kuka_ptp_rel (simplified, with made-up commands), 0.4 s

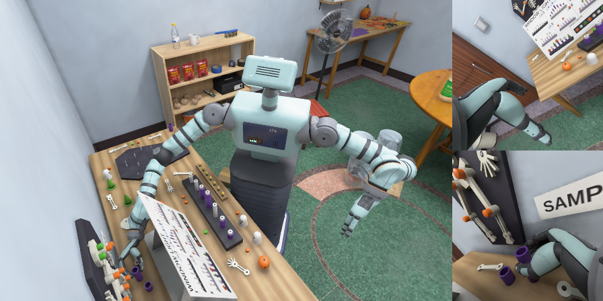R joints 46 51 -42 61 120 -5 23, 706 -320 54, 53 76 -39, 82 -57 0, 22, tips 13 22 104, 20 56 105, 5 57 105. L joints 16 76 21 124 117 -101 43, 420 350 251, 0 0 -100, -91 42 0, 81, tips 13 10 103, 18 -89 104, 3 -90 105. Torso joints 210. Base. Camera 981 124 957, -72 -25 -65, -31 95 -2

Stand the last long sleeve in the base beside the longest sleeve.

R: GRIP(1.7)
R: SET_thumb({thumb_x 1.2, thumb_y 12.6, thumb_z -4.4})
R: SET_index({index_x -0.6, index_y -6.2, index_z -1.7})
R: SET_middle({middle_x -1.0, middle_y -6.0, middle_z -1.8})
